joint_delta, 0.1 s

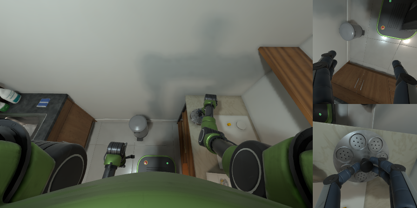R joints 19 20 59 -14 -103 -30, 521 -386 896, 20 3 -98, 96 18 20, 19, tips 0 -17 144, 12 19 146, -12 19 146. L joints -3 -44 125 0 -105 9, 172 231 953, 28 9 -96, -96 -6 -28, 126, tips 0 75 145, 12 -74 147, -12 -74 147. Torso joints 833. Base. Camera 98 1 1821, 50 1 -87, 3 -100 0

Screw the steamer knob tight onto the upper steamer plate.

R516513474663472836485t500528485i500475489m500478490 L499501500500499501500i500500500m500500500 B500500500
